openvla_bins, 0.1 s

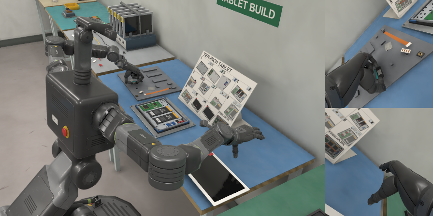R 326 145 1196, 36 65 66, 72 -65 24, 96, tips 15 -12 123, 21 106 124, 4 106 125, -13 107 122, -28 104 102. L -165 -144 1789, 0 83 55, -96 16 -24, 21, tips 17 -22 107, 17 -70 108, 6 -45 64, -10 -41 58, -21 -41 53. Base. Camera 878, 1 -84 -55

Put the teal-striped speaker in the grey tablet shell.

128 128 128 128 128 128 255 128 128 128 128 128 128 128 128 128 128 128 128 128 128 128 129 127 123 134 138 132 15 128 128 128 128 128 128 128 128 128 128 128 128 128 128 128 128 128 128
